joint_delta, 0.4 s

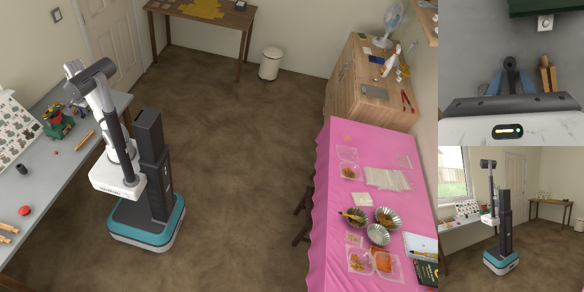R joints 33 51 94 0 35 58, 545 -314 14, -1 0 -100, 100 -1 -1, 34. Torso joints 486. Base. Camera -667 831 1441, 12 -63 -77, -96 -27 7

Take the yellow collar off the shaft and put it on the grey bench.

R496421509500569483504 B500500500
